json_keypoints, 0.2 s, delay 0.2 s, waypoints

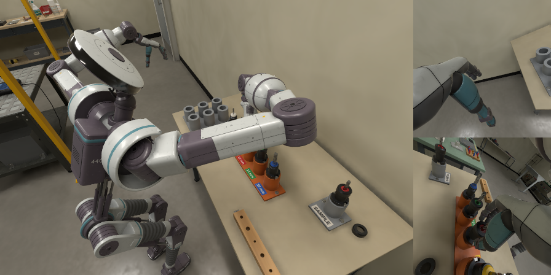R 600 -232 165, 0 0 -100, -77 -64 0, 55, tips 21 20 153, 33 96 155, 9 96 154. L 603 587 330, 0 0 -100, -100 0 0, 119, tips 22 14 152, 30 -130 154, 6 -130 154. Camera -47 -740 916, 44 59 -68, 74 -66 -10
{"right": {"points": [600.5, -232.7, 284.8, 629.4, -208.0, 164.9, 571.5, -256.4, 164.7], "thumb": [21.4, 20.2, 153.1], "index": [33.4, 95.8, 154.9], "middle": [8.8, 96.3, 154.3]}, "left": {"points": [603.0, 586.8, 449.9, 533.4, 586.8, 329.9, 672.4, 586.9, 329.8], "thumb": [21.6, 13.5, 151.9], "index": [29.9, -129.7, 153.6], "middle": [5.8, -130.2, 154.5]}}

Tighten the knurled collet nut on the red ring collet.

{"right": {"points": [600.3, -231.5, 285.2, 625.5, -210.6, 165.2, 574.5, -252.3, 165.3], "thumb": [21.4, 25.2, 153.1], "index": [33.4, 89.6, 154.9], "middle": [8.8, 91.3, 154.3]}, "left": {"points": [602.7, 586.8, 450.4, 533.2, 586.7, 330.4, 672.2, 586.8, 330.3]}}
